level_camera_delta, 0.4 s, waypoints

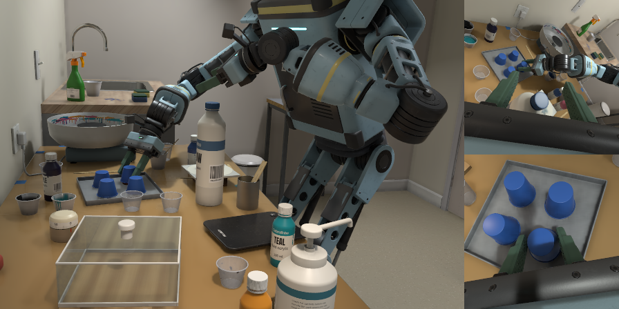R -284 393 1246, -36 77 -53, -83 -1 55, 46. L -50 97 1085, -72 43 55, 40 -39 83, 70. Base. Camera 1117, 1 25 97, 100 -5 0

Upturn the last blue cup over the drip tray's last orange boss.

R500512500500500500511 L500499500 B500500500
